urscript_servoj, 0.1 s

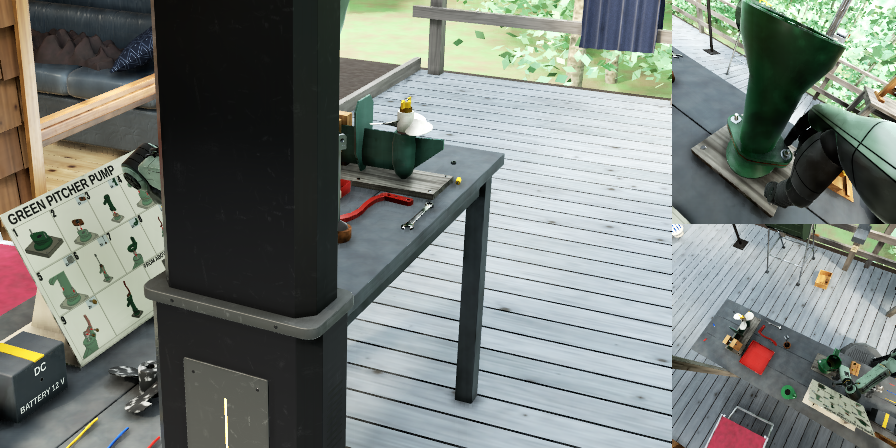R joints -65 24 55 -32 -101 148, 398 370 875, 24 5 -97, 20 -98 0, 46, tips 19 11 148, 19 100 148, 8 52 89, -13 48 80. Torso joints 843. Base. Camera -1212 -683 1761, 82 42 -38, 46 -89 1
servoj([-1.1362, 0.4108, 0.9525, -0.5503, -1.7688, 2.5900])
rq_move(154)
set_thumb([0.019, 0.011, 0.148])
set_index([0.019, 0.100, 0.148])
set_middle([0.008, 0.052, 0.089])
set_ring([-0.013, 0.048, 0.080])
set_torso([0.843])
set_base([0.000, 0.000, 0.0000])

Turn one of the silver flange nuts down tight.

servoj([-1.1334, 0.4161, 0.9437, -0.5508, -1.7643, 2.5896])
set_middle([0.007, 0.052, 0.089])
set_base([0.000, 0.000, 0.0004])
